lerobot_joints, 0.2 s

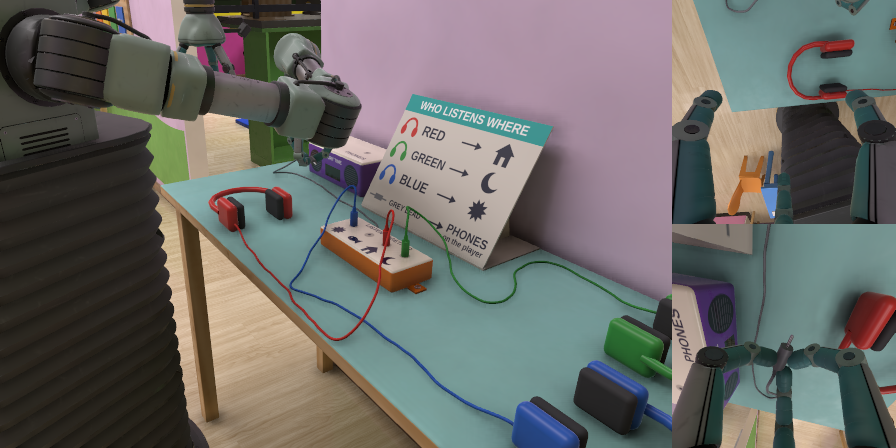R joints 70 32 -64 91 108 -123 -41, 576 -187 831, 15 0 -99, -70 70 -10, 11, tips 0 -16 132, 10 7 131, -11 6 131. L joints 104 10 -84 96 -116 119 -43, 442 -22 997, 0 0 -100, 0 -100 0, 142, tips 0 82 147, 71 -41 147, -71 -41 147. Torso joints 282. Camera -374 -880 1196, 77 50 -40, 55 -84 0
{"right_j1.pos": 69.9, "right_j2.pos": 31.7, "right_j3.pos": -64.2, "right_j4.pos": 90.8, "right_j5.pos": 108.2, "right_j6.pos": -123.1, "right_j7.pos": -41.0, "right_grip.pos": 8, "right_thumb_x.pos": 0.0, "right_thumb_y.pos": -16.2, "right_thumb_z.pos": 131.7, "right_index_x.pos": 10.3, "right_index_y.pos": 6.6, "right_index_z.pos": 131.1, "right_middle_x.pos": -10.5, "right_middle_y.pos": 6.3, "right_middle_z.pos": 131.1, "left_j1.pos": 103.8, "left_j2.pos": 10.3, "left_j3.pos": -84.1, "left_j4.pos": 96.0, "left_j5.pos": -116.4, "left_j6.pos": 119.4, "left_j7.pos": -43.2, "left_grip.pos": 100, "left_thumb_x.pos": 0.0, "left_thumb_y.pos": 82.0, "left_thumb_z.pos": 146.6, "left_index_x.pos": 71.1, "left_index_y.pos": -41.0, "left_index_z.pos": 146.5, "left_middle_x.pos": -71.1, "left_middle_y.pos": -41.0, "left_middle_z.pos": 146.5, "t1.pos": 281.6}

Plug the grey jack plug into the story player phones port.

{"right_j1.pos": 72.6, "right_j2.pos": 31.5, "right_j3.pos": -62.6, "right_j4.pos": 90.3, "right_j5.pos": 101.4, "right_j6.pos": -121.2, "right_j7.pos": -30.5, "right_grip.pos": 0, "right_thumb_x.pos": 0.0, "right_thumb_y.pos": -5.8, "right_thumb_z.pos": 125.7, "right_index_x.pos": 6.2, "right_index_y.pos": -2.3, "right_index_z.pos": 125.9, "right_middle_x.pos": -6.6, "right_middle_y.pos": -1.7, "right_middle_z.pos": 126.8, "left_j1.pos": 103.8, "left_j2.pos": 10.3, "left_j3.pos": -84.1, "left_j4.pos": 96.0, "left_j5.pos": -116.4, "left_j6.pos": 119.4, "left_j7.pos": -43.2, "left_grip.pos": 100, "left_thumb_x.pos": 0.0, "left_thumb_y.pos": 82.0, "left_thumb_z.pos": 146.6, "left_index_x.pos": 71.1, "left_index_y.pos": -41.0, "left_index_z.pos": 146.5, "left_middle_x.pos": -71.1, "left_middle_y.pos": -41.0, "left_middle_z.pos": 146.5, "t1.pos": 281.0}
